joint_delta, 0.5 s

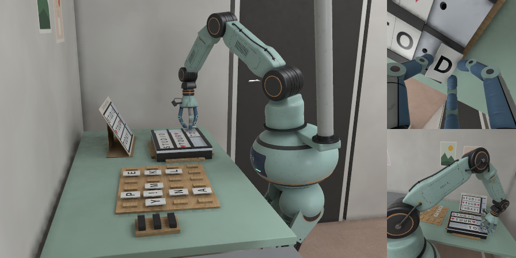R joints 62 46 89 13 49 21, 246 -466 68, 1 13 -99, -4 -99 -13, 37, tips 0 -41 147, 17 10 147, -16 11 147. Torso joints 290. Base. Camera 612 1329 541, -20 -94 -26, -98 21 0

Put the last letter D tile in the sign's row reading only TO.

R516496525555466413485t500506499i499497499m501496499 B500500500
